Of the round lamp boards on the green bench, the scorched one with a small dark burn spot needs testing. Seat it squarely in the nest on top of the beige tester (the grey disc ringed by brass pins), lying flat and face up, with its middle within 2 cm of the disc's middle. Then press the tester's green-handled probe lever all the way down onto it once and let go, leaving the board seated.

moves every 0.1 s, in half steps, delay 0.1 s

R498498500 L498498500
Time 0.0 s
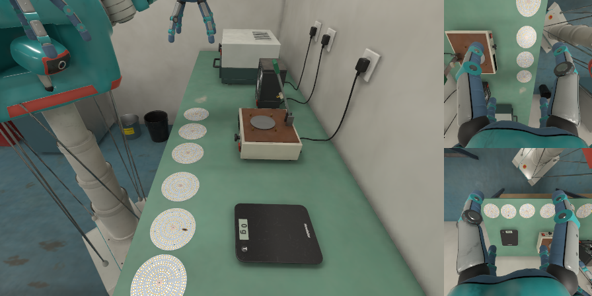C540 R422524345500600500572500569126t500427623i572500623m500572623r428500623e365483302 L480534410499600501428500431126t500573623i573500623m500427623r427500623e481493481

Li502500499r498500499
Li508500496r492500496
Li514500492r486500492
Li519500488r481500488
Li516500490
Li511500492r489500492
hold
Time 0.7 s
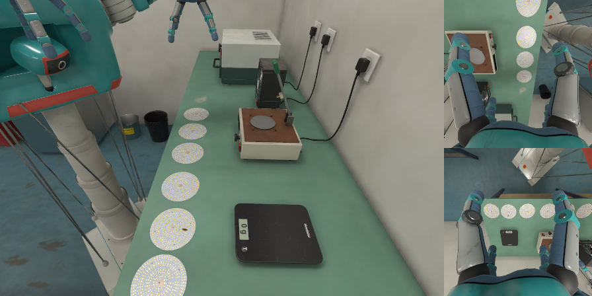C540 R422524344500600500572500569126t500427623i572500623m500572623r428500623e365483302 L480534410499600501428500431126t500573623i588500615m500427623r412500615e482493481

hold
L498498500t500499500m500501500r498500499
L498508492500492498500t500491500i501500499m500509500
L498520482499484496500t500488500m500512500
L495532470499476494500t500489500m500511500
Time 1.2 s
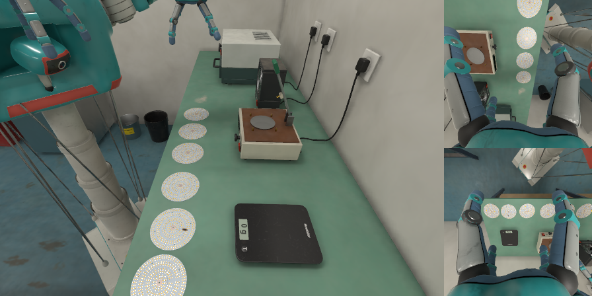C540 R422524345500600500572500569126t500427623i572500623m500572623r428500623e365483302 L480536409500600500431500428121t500567624i596500609m500433624r403500608e482493481

L493542461499470494500t500492500m500511500
L494548456501466494500t500494500m500511500
L494550454500466492500t500495500m500511500
L493550452498464492500t500495500m500511500
L491550453498464492500t500494500m500511500
